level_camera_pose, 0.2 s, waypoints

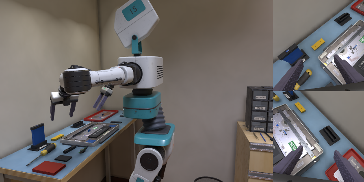R -304 317 1416, -51 82 -26, -45 0 89, 90. L -419 276 1049, -34 82 46, 80 0 59, 90. Base. Camera 449, 0 14 99, 100 2 0
R424579604449582474455500589090 L395569512466582546580500559090 B500500500

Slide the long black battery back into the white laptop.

done
